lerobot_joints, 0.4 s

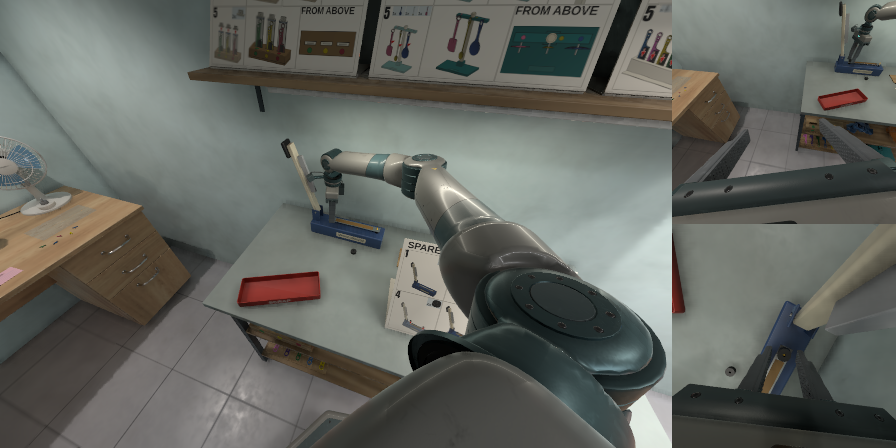R joints 75 45 -88 58 86 -76 142, 722 -467 95, 2 1 -100, 79 -62 1, 44. L joints 4 63 18 125 -91 74 -6, 535 385 343, 57 -52 -64, -62 -78 9, 128. Torso joints 802. Base. Head -36 43. Camera 122 -48 732, 59 -43 -68, -59 -81 0
{"right_j1.pos": 75.1, "right_j2.pos": 44.5, "right_j3.pos": -88.1, "right_j4.pos": 58.0, "right_j5.pos": 85.8, "right_j6.pos": -75.8, "right_j7.pos": 141.9, "right_grip.pos": 35, "left_j1.pos": 4.5, "left_j2.pos": 62.5, "left_j3.pos": 17.9, "left_j4.pos": 124.9, "left_j5.pos": -90.8, "left_j6.pos": 73.6, "left_j7.pos": -6.1, "left_grip.pos": 100, "t1.pos": 801.6, "forward.pos": 0.0, "left.pos": 0.0, "turn_left.pos": 0.0, "pan.pos": -36.1, "tilt.pos": 43.0}

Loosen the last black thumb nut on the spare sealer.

{"right_j1.pos": 75.1, "right_j2.pos": 44.7, "right_j3.pos": -88.1, "right_j4.pos": 58.4, "right_j5.pos": 85.6, "right_j6.pos": -75.6, "right_j7.pos": 136.5, "right_grip.pos": 0, "left_j1.pos": 4.4, "left_j2.pos": 62.5, "left_j3.pos": 17.9, "left_j4.pos": 124.9, "left_j5.pos": -90.8, "left_j6.pos": 73.6, "left_j7.pos": -6.1, "left_grip.pos": 100, "t1.pos": 801.6, "forward.pos": 0.0, "left.pos": 0.0, "turn_left.pos": 0.0, "pan.pos": -36.0, "tilt.pos": 43.0}
